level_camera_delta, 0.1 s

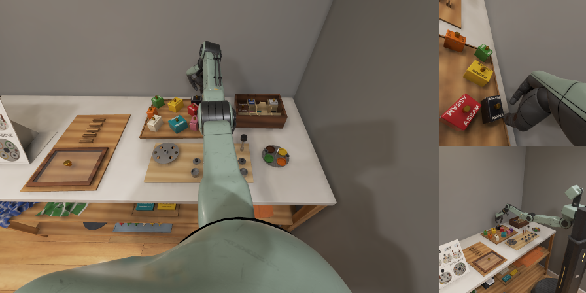R -112 524 809, 11 99 12, -72 0 70, 13, tips 19 34 149, 21 79 150, 8 53 90, -13 48 80. Base. Head 20 52. Camera 624, 0 78 62, 100 0 0

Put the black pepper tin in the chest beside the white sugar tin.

R501501500501500500499t500500500i500500500m500500500r500500500 B500500500 E499500
